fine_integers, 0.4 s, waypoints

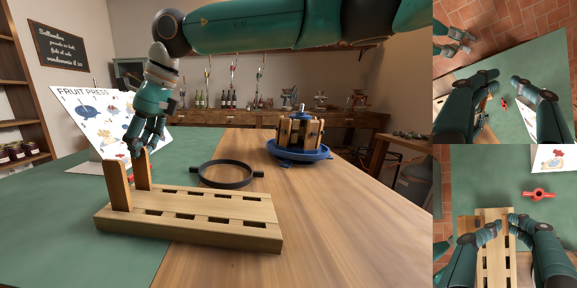R 558 -37 128, 20 35 -92, 82 -57 -3, 5, tips 0 -11 145, 12 11 146, -12 11 146. L 528 210 263, -1 6 -100, 86 51 2, 18, tips 0 18 146, 12 -17 147, -12 -17 146. Base. Head -27 17. Camera 192 -42 242, 85 -43 -30, -45 -89 0
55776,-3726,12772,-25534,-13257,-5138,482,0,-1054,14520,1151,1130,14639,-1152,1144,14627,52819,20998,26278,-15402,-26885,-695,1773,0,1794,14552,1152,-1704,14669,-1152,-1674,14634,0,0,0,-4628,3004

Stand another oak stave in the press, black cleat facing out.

55813,-3856,14920,-25528,-13256,-5138,0,0,385,13829,1152,13,14201,-1152,-40,14135,52810,20999,26307,-15400,-26888,-694,1745,0,1789,14557,1152,-1693,14674,-1152,-1685,14629,-2,-1,0,-4625,3004
